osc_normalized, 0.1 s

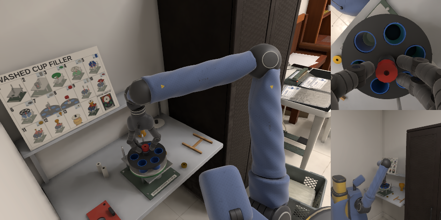R 542 -15 186, 0 -1 -100, 65 76 -1, 33, tips 0 -29 177, 15 26 178, -15 28 179. Base. Camera -143 290 838, 71 -45 -54, -58 -81 -10

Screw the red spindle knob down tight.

[0.001, -0.004, -0.001, -0.002, 0.005, 0.304, 0.54, 0.000, 0.000, 0.000, 0.000, 0.000, 0.000, 0.000, 0.000, 0.000, 0.000, 0.000, 0.000]
